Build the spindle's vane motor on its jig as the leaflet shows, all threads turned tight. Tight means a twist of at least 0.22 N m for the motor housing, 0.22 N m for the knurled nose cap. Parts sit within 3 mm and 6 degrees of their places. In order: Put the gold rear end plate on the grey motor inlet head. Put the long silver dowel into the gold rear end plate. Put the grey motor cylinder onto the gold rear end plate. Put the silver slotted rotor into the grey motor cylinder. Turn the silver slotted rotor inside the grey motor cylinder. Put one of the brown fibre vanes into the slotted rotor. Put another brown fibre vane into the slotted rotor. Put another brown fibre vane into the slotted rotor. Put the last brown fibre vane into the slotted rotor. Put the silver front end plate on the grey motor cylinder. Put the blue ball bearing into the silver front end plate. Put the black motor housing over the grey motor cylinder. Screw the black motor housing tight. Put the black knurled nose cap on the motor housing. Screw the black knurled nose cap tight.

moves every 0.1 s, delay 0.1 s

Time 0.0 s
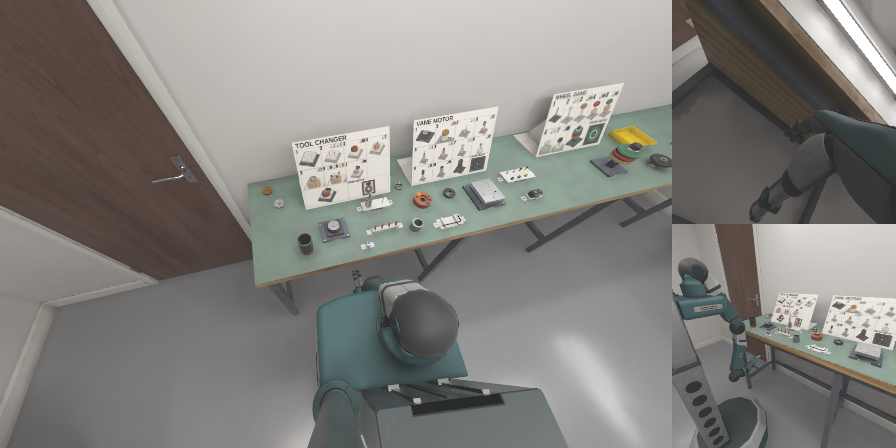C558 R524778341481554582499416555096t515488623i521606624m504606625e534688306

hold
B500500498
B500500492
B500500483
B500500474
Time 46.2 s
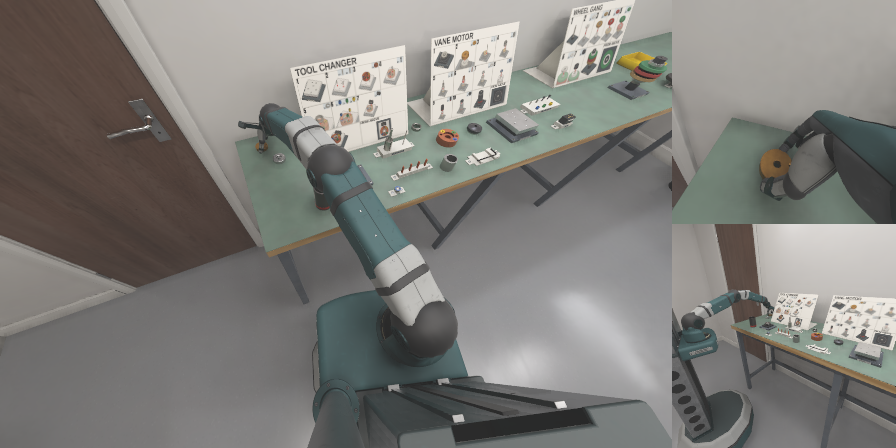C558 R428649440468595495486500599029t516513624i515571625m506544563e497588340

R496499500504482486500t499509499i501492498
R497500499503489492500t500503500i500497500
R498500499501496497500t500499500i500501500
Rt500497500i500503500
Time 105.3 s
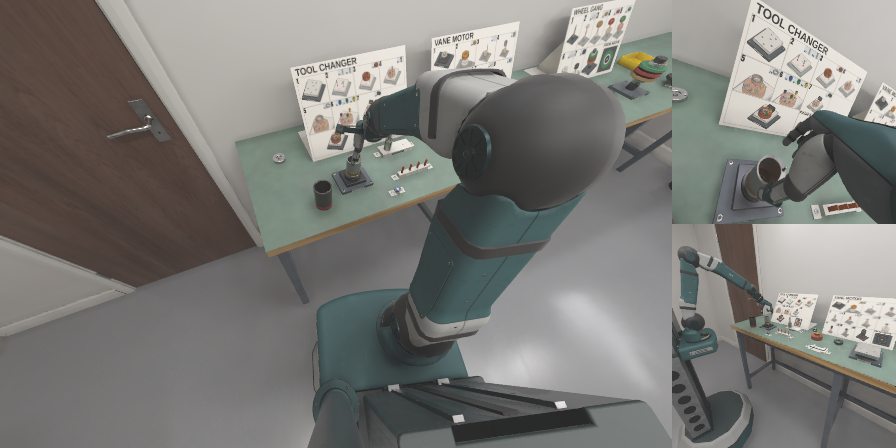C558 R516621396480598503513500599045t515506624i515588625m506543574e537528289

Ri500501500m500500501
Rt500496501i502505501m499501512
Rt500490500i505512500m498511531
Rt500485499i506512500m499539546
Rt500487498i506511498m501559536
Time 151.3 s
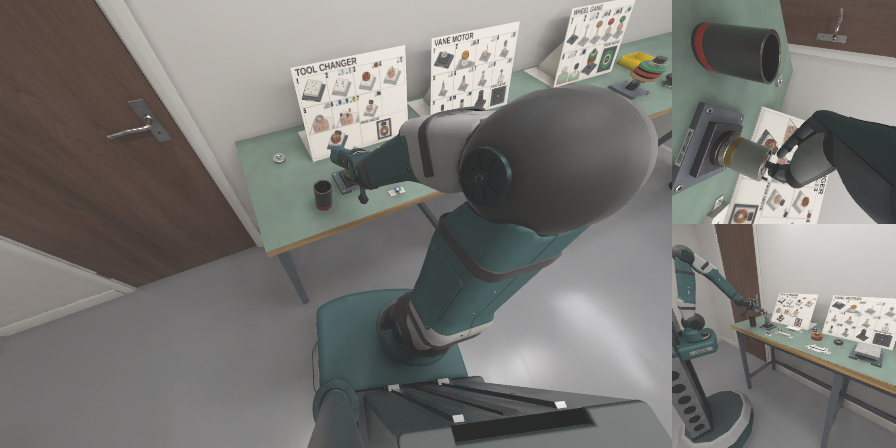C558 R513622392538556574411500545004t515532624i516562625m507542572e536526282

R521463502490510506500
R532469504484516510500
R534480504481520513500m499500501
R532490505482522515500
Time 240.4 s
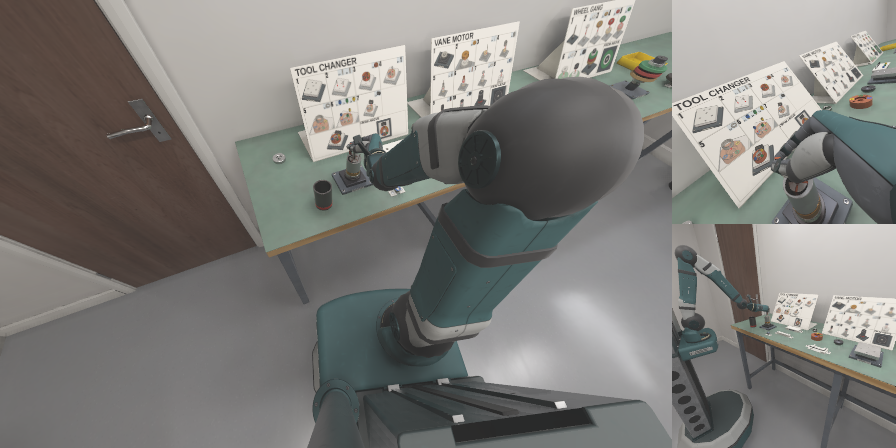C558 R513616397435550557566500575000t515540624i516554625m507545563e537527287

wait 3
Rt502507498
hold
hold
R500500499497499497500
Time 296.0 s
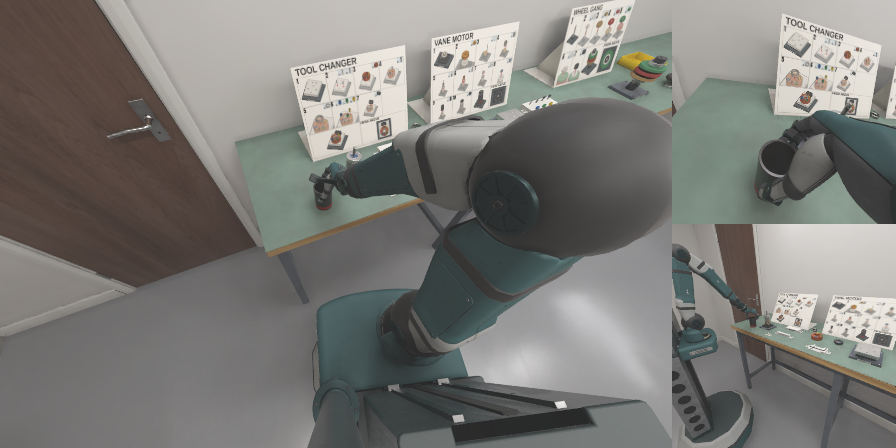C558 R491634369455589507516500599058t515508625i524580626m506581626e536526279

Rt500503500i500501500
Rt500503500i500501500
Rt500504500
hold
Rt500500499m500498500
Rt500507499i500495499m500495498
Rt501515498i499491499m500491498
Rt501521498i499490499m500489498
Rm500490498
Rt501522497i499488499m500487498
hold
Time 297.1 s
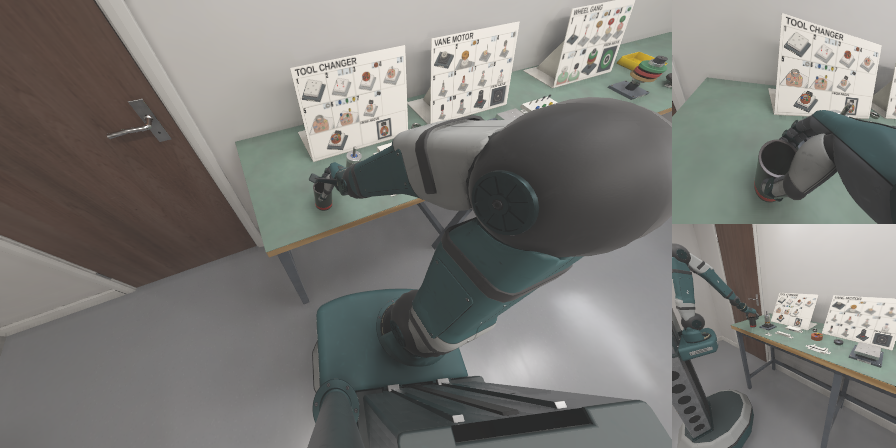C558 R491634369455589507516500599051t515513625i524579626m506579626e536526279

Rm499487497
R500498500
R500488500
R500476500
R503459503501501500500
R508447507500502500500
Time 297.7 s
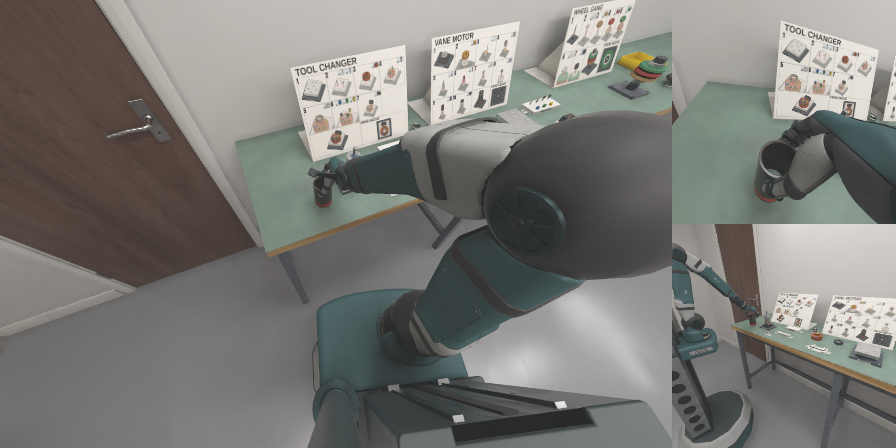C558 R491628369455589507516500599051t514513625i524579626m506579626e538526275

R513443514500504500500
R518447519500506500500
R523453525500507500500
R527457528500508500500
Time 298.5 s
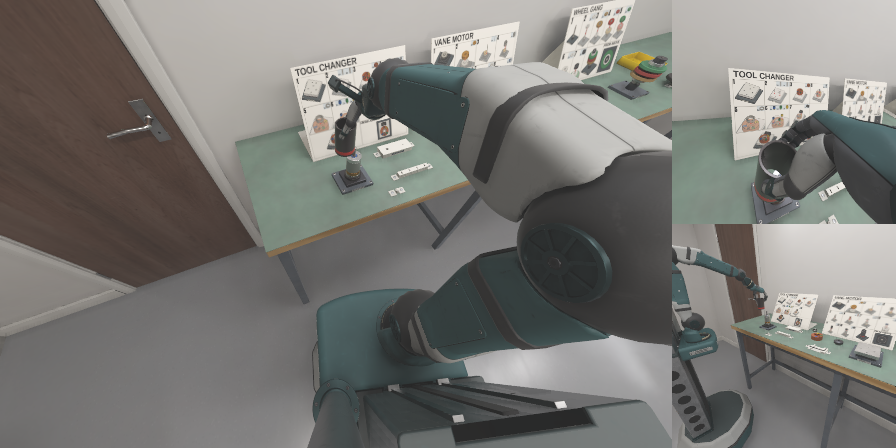C558 R511591390458589517537500593051t514513625i524579626m506579626e540525269

R520517519500505500500
R509525507
R503526500
R501520499
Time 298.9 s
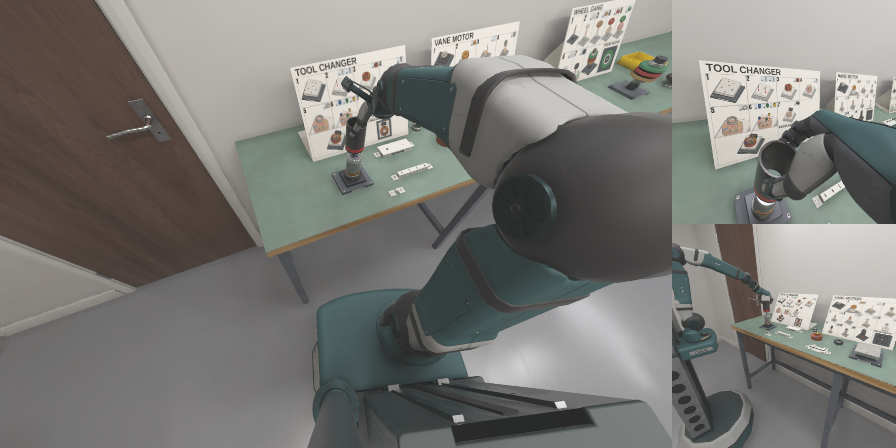C558 R516600395458589518541500591051t515512624i524579626m506579626e539526275

R501511500
R500503499
hold
hold
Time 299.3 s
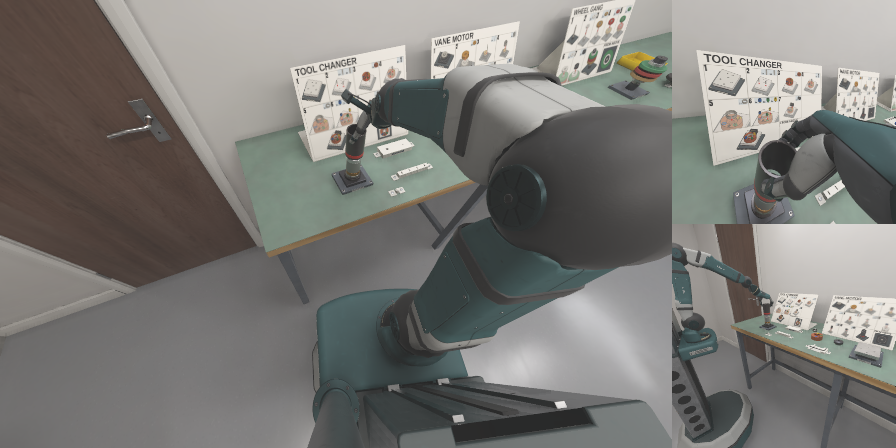C558 R516604395458589518541500591051t515512624i524579626m506579626e539526276

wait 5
R500500500
R500502499500499499500
hold
R500500499
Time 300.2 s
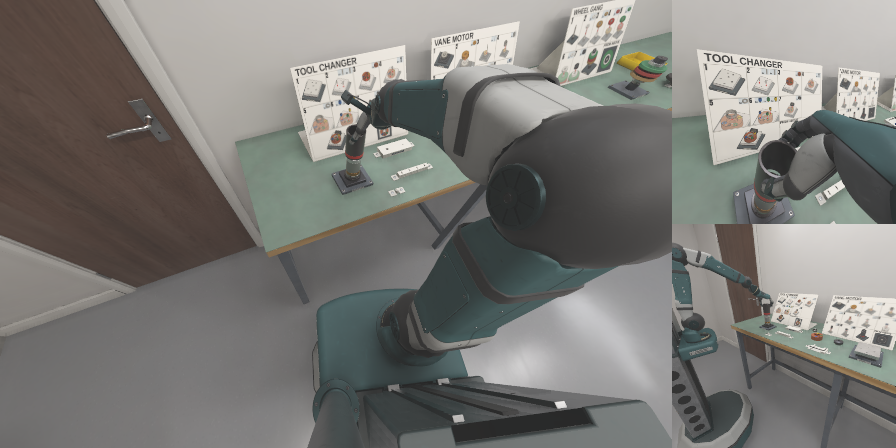C558 R516604395459589518540500592051t515512624i524579626m506579626e539526277

R500501500
R500503500
R501505500
R501506500
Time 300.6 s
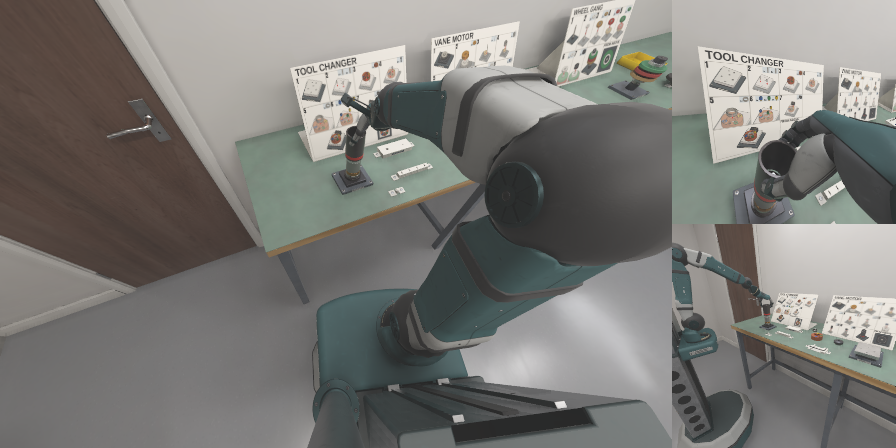C558 R516605395459589518540500592051t515512624i524579626m506579626e539526277

R500507500
R500508500
R500509500
R501511499
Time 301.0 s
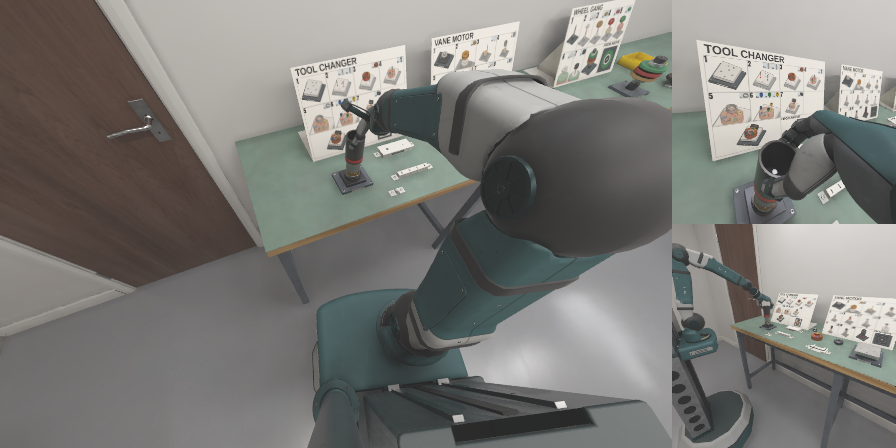C558 R516609395459589518540500592051t515512624i524579626m506578626e539526279

R501513499
R501515499
R500515500
R500513499
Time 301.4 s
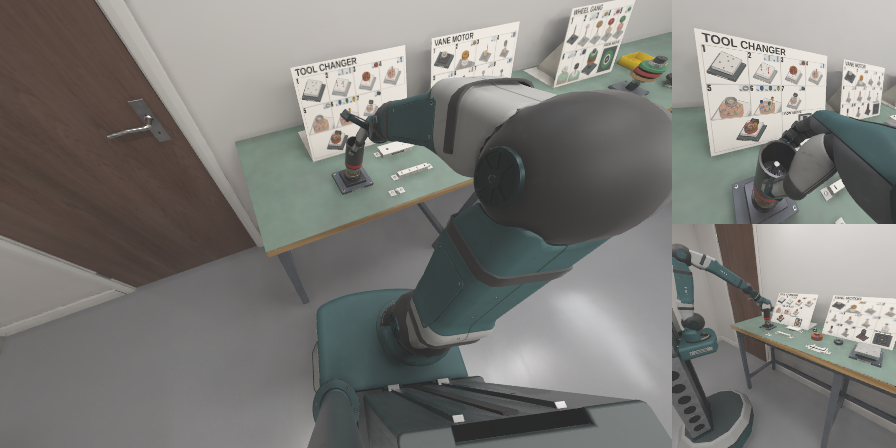C558 R516616395459589518540500592051t515512624i524579626m506578626e538526282

R500511499t501522496m501489497
R500509499
R500508500
R501507499
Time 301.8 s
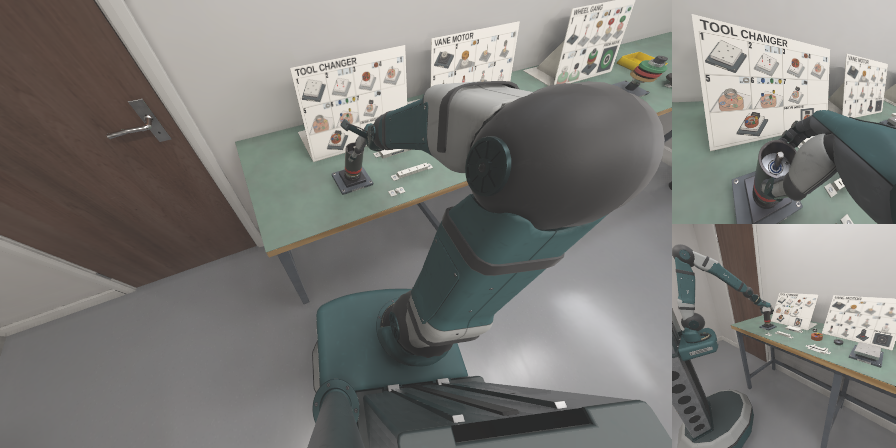C558 R516620395459589518540500592051t515512624i524579626m506578626e538527284

R501506499
R500505499
hold
hold
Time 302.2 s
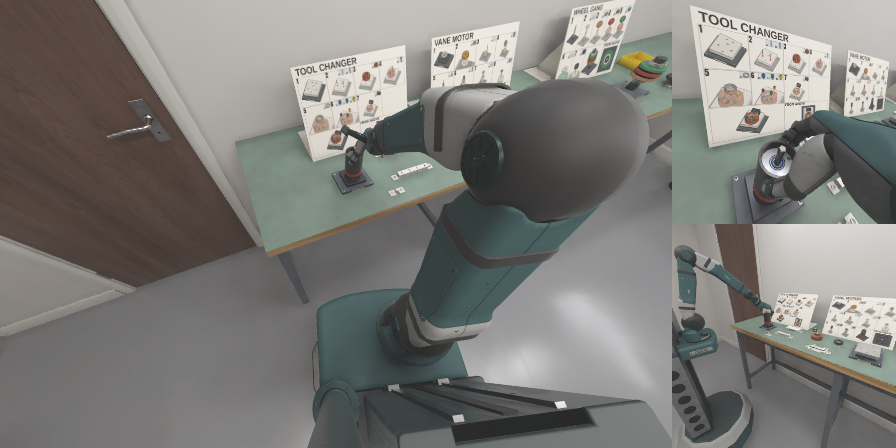C558 R516624395459589518540500592051t515512624i524578626m507578625e538527286

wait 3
R500500500t501511499i499495499m500494499
Rt500501500i500499500m500499500
Rt500498500i500502500m500502500
Rt500496500i500504500m500504500
Rt500491500i500511500m500511500
Rt500484500i500517500m500517500
Rt501489500i500513500
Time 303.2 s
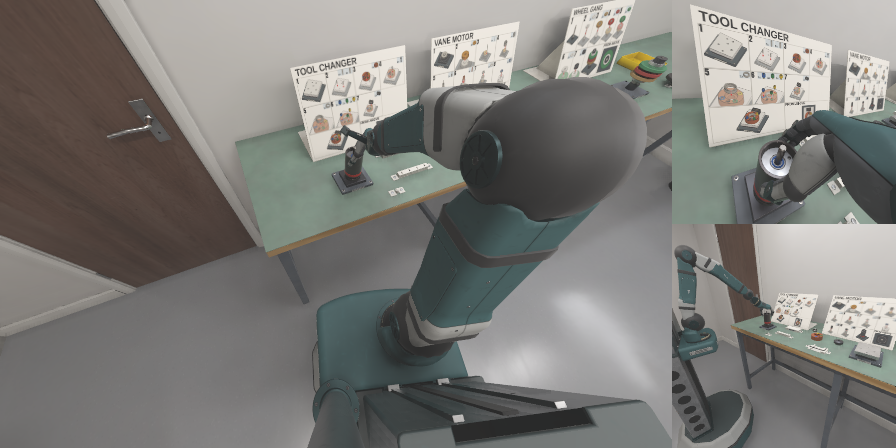C558 R516624395459589518540500592068t514504624i524587626m507587626e538527287

Rm500507499
Rt500501500
Rt500501500
R500501501496498497500
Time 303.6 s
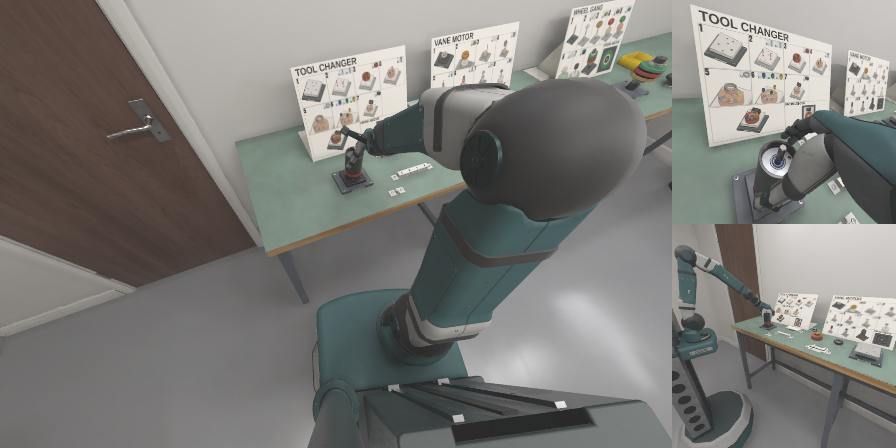C558 R516624395459589518540500592086t515497624i524597626m507597625e538527287

R499501503488492492500
R498502504482488488500
R497502505480486488500
R497502504480485489500
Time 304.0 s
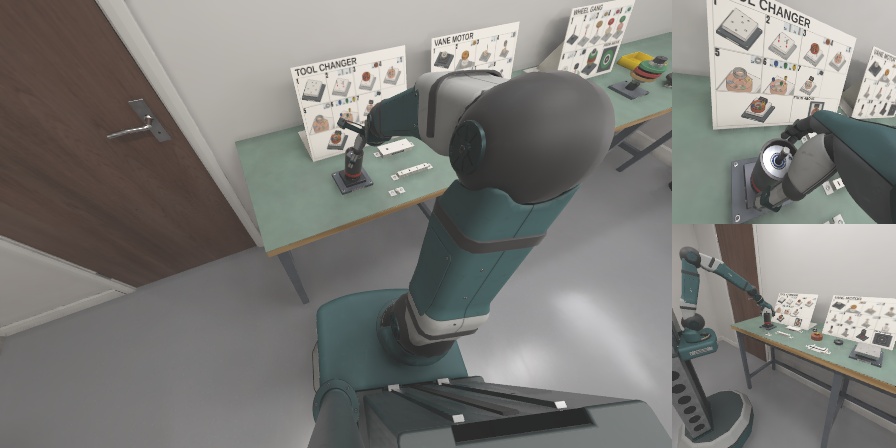C558 R516625395471595492527516595085t515497624i524597626m507598625e537529294

R497502504480484490500
R498503504480484491500
R498504504479483492500
R497504504479483493500t500505500i500496500m500495500
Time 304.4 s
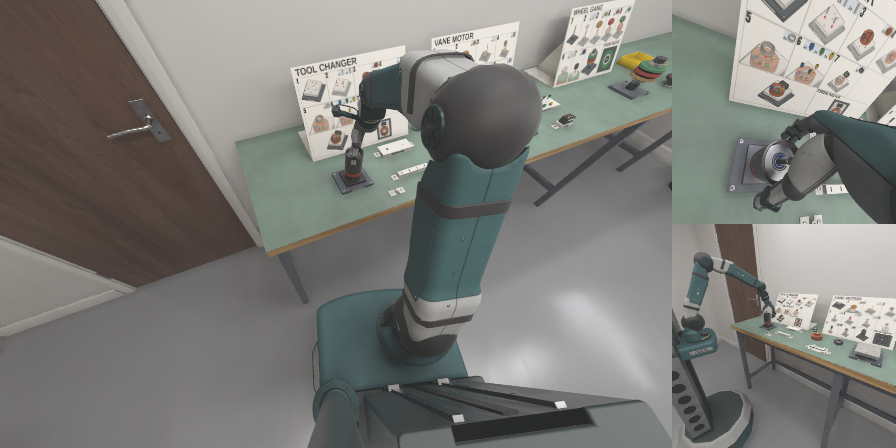C558 R516626396489591460509541591085t515497624i524597626m507598625e534535308

R497504503479483495500
R498504502484487496500t500505500i500497500m500495500
R499502501492493498500t500504500i500497500m500495500
Rt499500500i500497500m500495500
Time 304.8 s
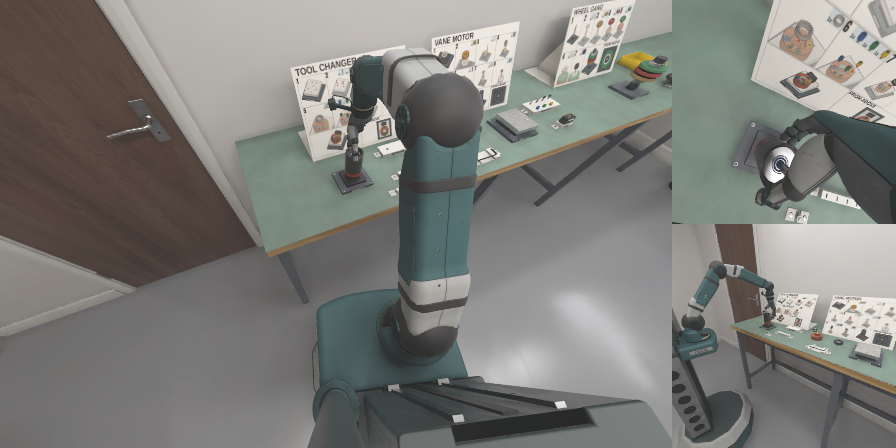C558 R515627396503580440496560580076t515501624i524593626m507592625e532542319

R500499500500500500500i500497500m500495500
Rt500499500i500497500m499500500
R501500500500512500500i500497500m500501500
R504500499500533500500i500496500m500501500
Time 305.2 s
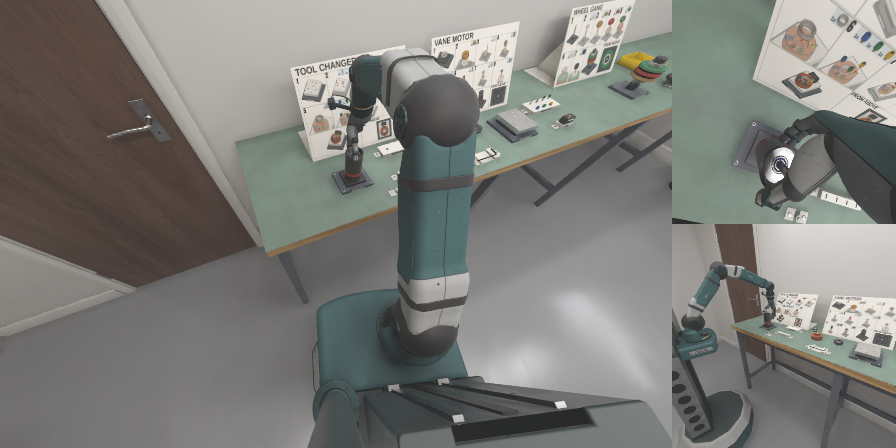C558 R515627396500580440500560580074t515501624i524589626m506590625e532542320

R506500498500548500500t500504500i500500499m500498500
R506500497500554500500t500509501i500498500m500495500
R505500496500554500500t500507501m500496500
R504501496500554500500t501508501i499495501m500494500
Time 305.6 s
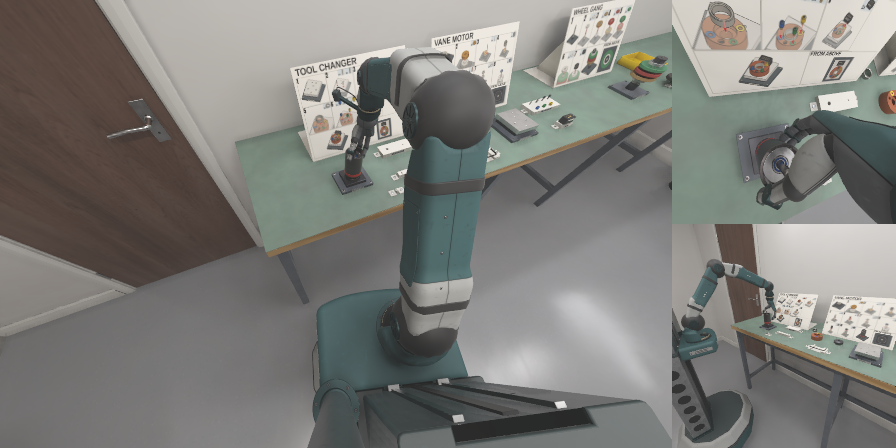C558 R516626396459580456554560559071t514503625i524589625m506589625e534539316

R503501495500554500500t502509500
R502501495499555500500t502510500i499495500m500493500
R500501494499555500500t503512500
R499501494499554500500
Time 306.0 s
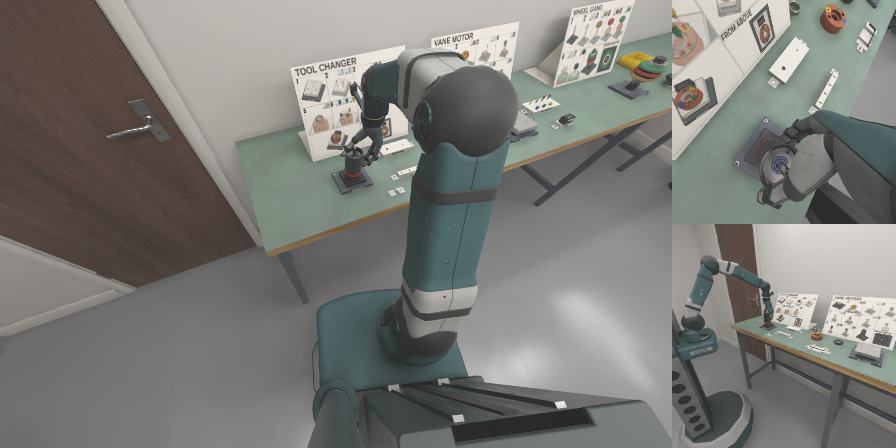C558 R516627395440580498580560504070t514503625i524588626m506589625e535535310

R498501495500554500500t503514500i499494500m500492499
R497501495500554500500
R496501496500554500500t501507500i500497500m500496500
R495501497500554500500t500499500i500501500m500500501
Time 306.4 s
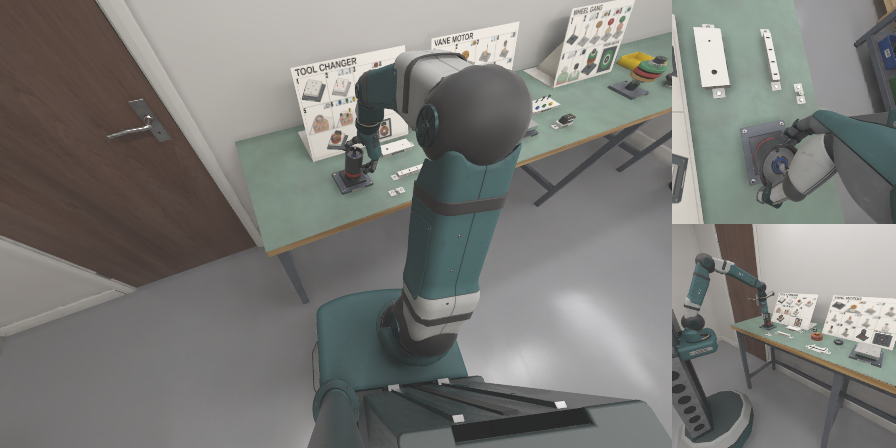C558 R516627395452580536564560452070t515503625i524588625m506589625e534534306

R496501498500543500500t500498500i500502500m500502500
R497501500500522500500t500496500i500504500m500504500
Rt501494500i500508500m500508500
Ri500508500m500507500
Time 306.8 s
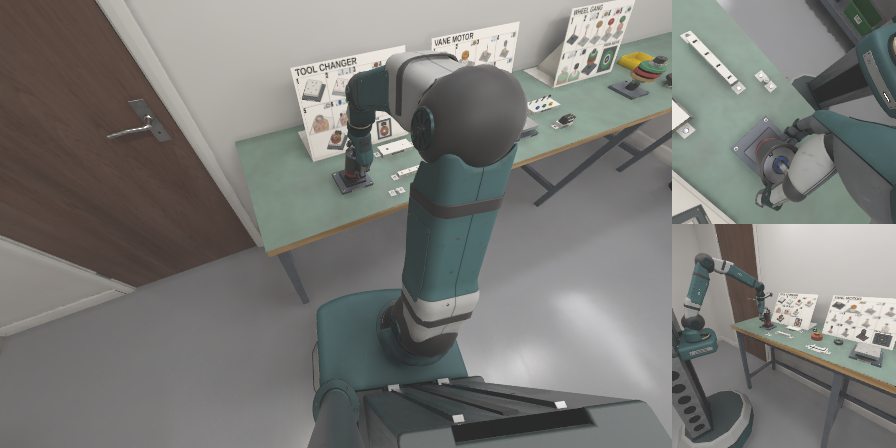C558 R516627394474580554534560428080t515498624i524594625m506594626e532533305

Rt500498500i500504500m500504500
R501499501500487500500m500501500
R503500502500465500500t500501500i500499500m500499500
R505500504500449500500
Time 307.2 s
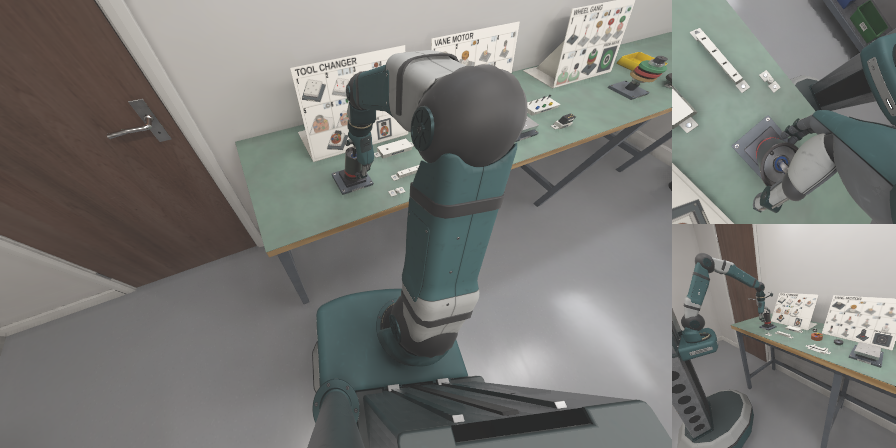C558 R516627395467580551543560433087t515496624i524598625m506598626e533533305

R504500505500443500500
R503500506500442500500
R501500506500442500500
R500499506501443500500
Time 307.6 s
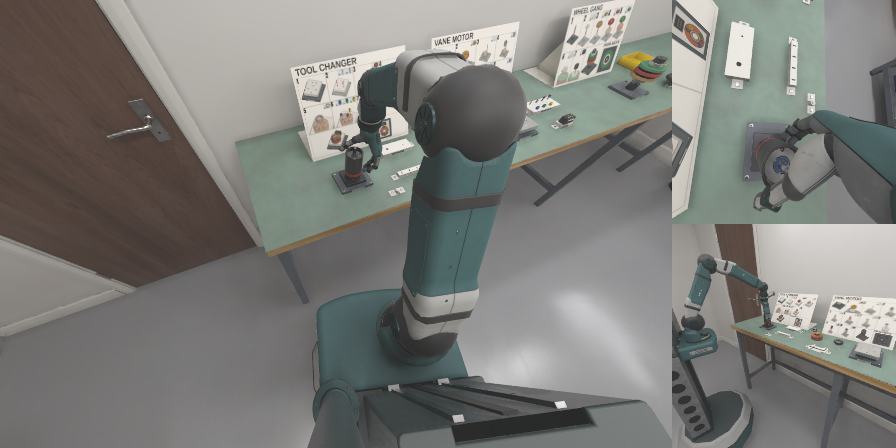C558 R516627395441580511579560485085t515497624i524597625m506597625e535534308

R499500506501443500500
R498500505500442500500
R496500505500442500500
R495500504500442500500
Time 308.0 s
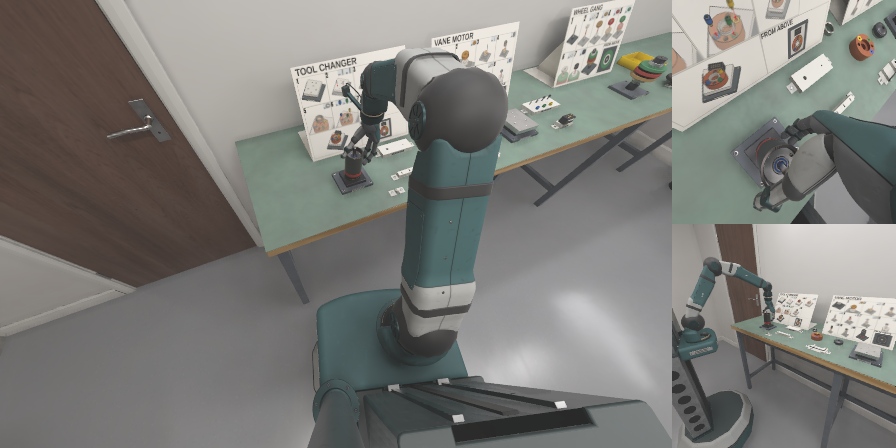C558 R516627396456580459558560554085t515497624i524597625m506597625e534539315

R495500502500442500500
R495500502500443500500
R494500501500443500500
R494500499500443500500
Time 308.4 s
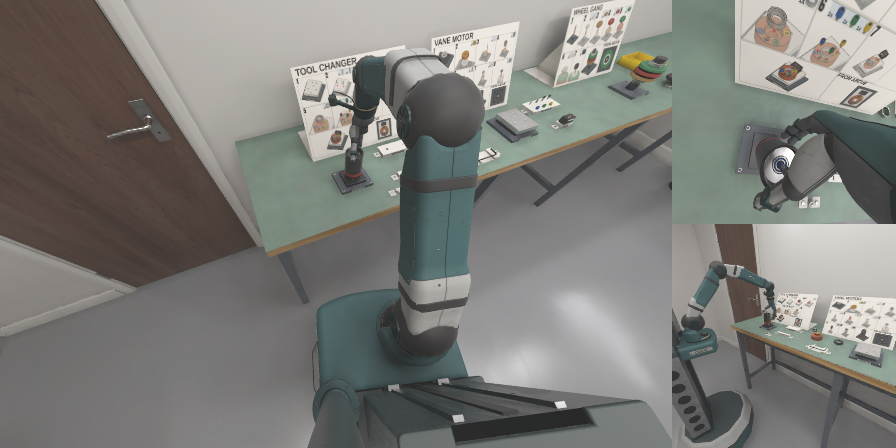C558 R515627396501580440499561580085t515497624i524597625m506597625e532542320

R494500498500443500500
R495500497500443500500
R496500496500442500500
R497500495500442500500
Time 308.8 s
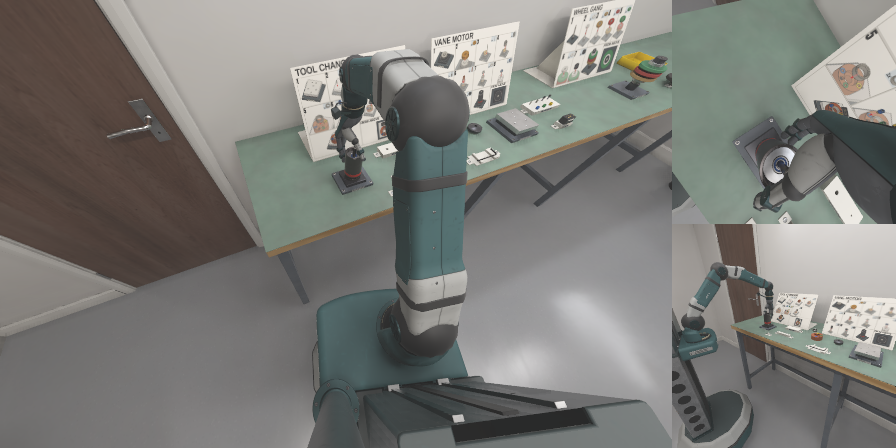C558 R515627396545580460440560552085t515497624i524597625m506597625e529543320

R497500494500443500500
R498499494500443500500
R500500494500443500500
R502500494500443500500
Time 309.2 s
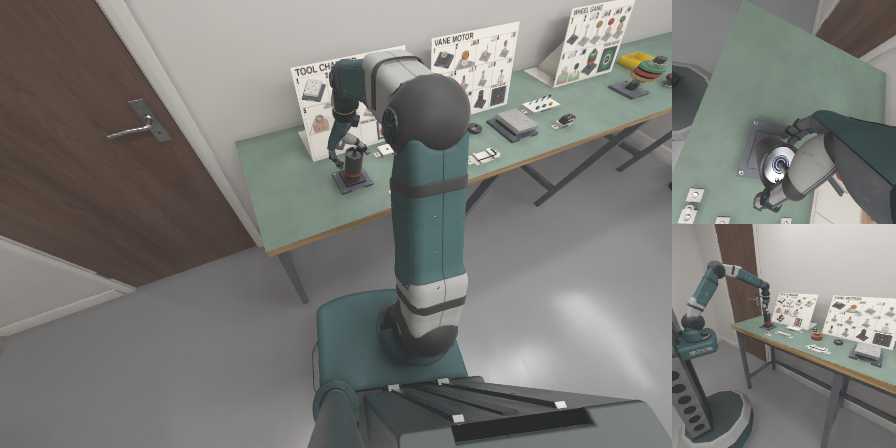C558 R515627395560580507421560491085t515497624i524597625m506597625e528540316

R503500494500442500500
R504499495500443500500
R504500496499443500500
R505500497499443500500t500505500i500495500m500495500
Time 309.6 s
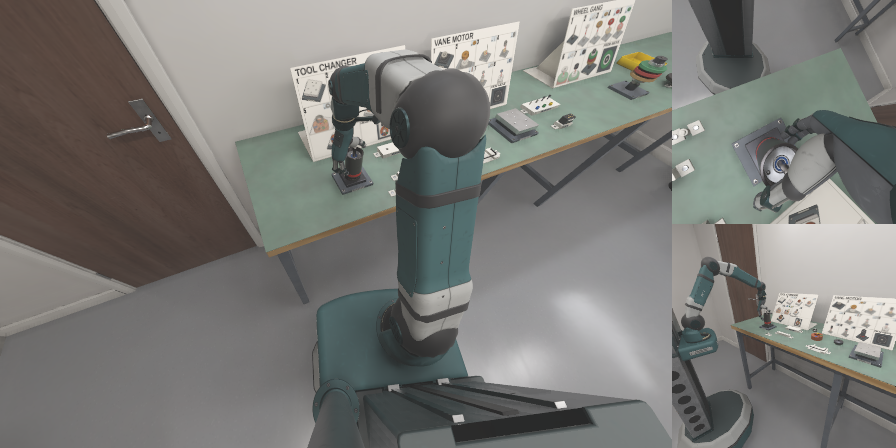C558 R515627395535580549453560435085t515497624i524597625m506597625e529536310

R506500498500442500500
R505500499500455500500t500505500i500495500m500495500
R502500499500477500500t500505500i500495500m500495500
Rt500505500i500495500m500495500
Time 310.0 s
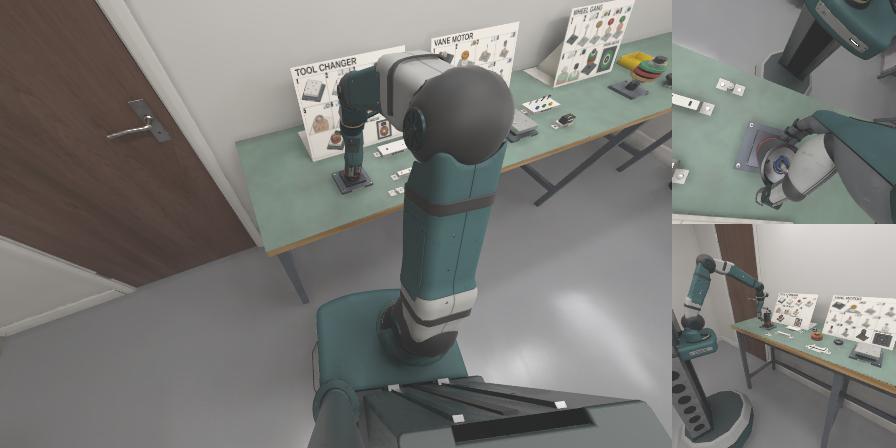C558 R515627394500580560499560420074t515502624i524591625m506591625e531534306

Rt500501500i500499500m501500500
Rt499507500i499497500m500497499
R499500501500512500500t500514500i499495500m500494499
R496500501500534500500t500517500i499492500m500492499
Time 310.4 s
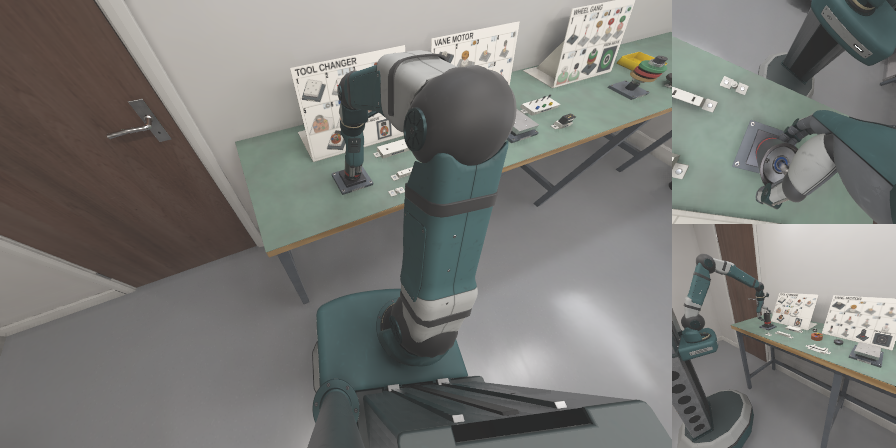C558 R515627394504580560495560420071t515504624i524590625m506591625e531534306

R494500502500551500500
R494500503500557500500t502517499i499491500m500490499
R495500504501558500500
R496501505501558500500
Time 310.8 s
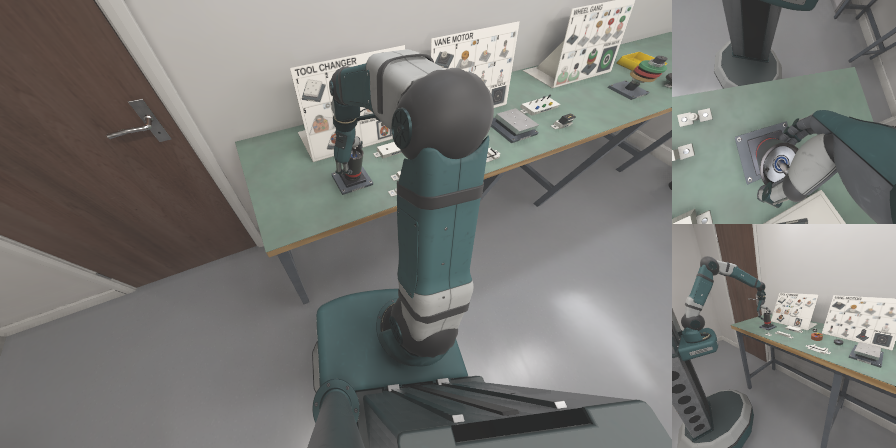C558 R515627395540580544447560440070t515505624i524589625m506590625e529536310

R497501506501558500500
R498501506501558500500
R500500506501558500500
R501500506501558500500
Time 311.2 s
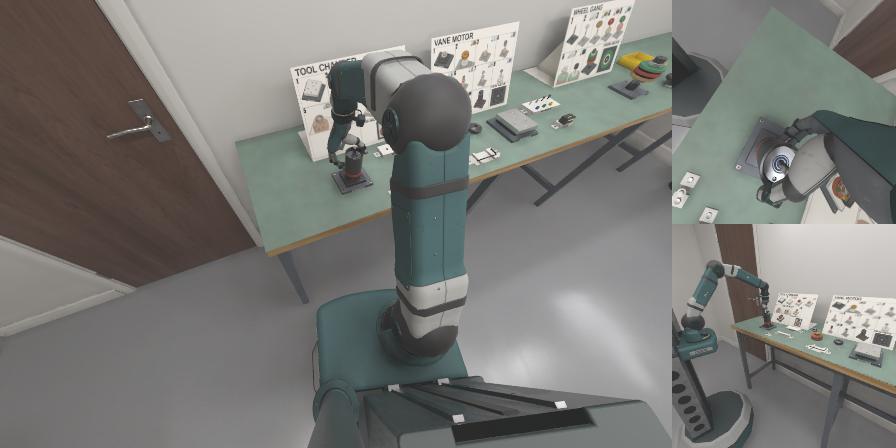C558 R515627395560580493421560508070t516504624i524589625m506590625e527541318

R502500506500558500500
R503500506500557500500
R504500505500557500500
R505500504500557500500
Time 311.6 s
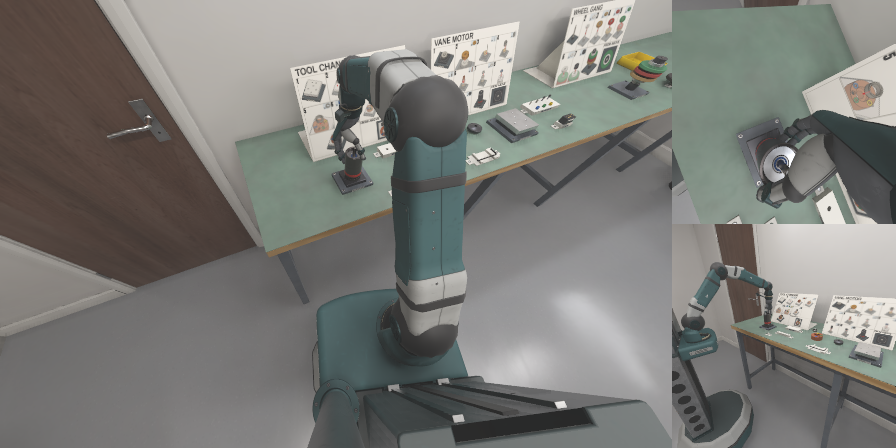C558 R515627396540580456446560559070t516504624i524589625m506589625e529543321

R506500503500558500500
R506500502500558500500
R506500500499558500500
R506500499499558500500
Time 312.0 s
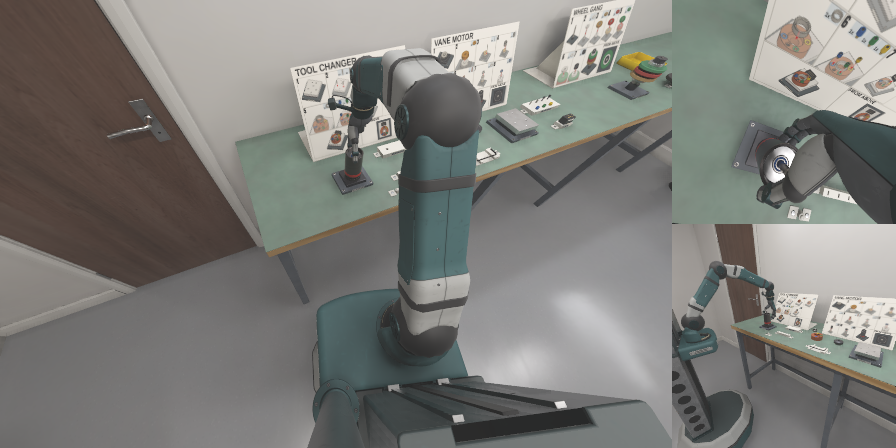C558 R516627396494580441508559580070t515504624i524588625m506589625e532542320

R506501498499557500500
R505500497499557500500
R504500496499558500500
R503500495499558500500
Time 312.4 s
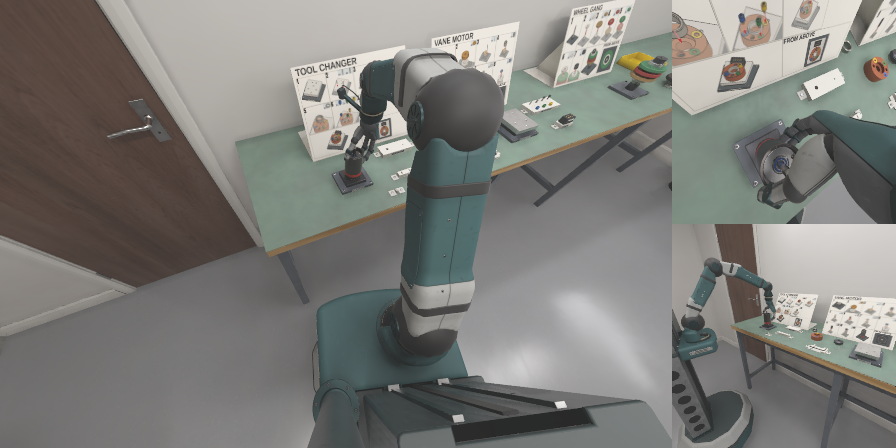C558 R516627396452580465564560548070t514504624i524588625m506589625e535538315

R502500494499558500500
R500501494499557500500
R499501494499557500500
R498501494499558500500
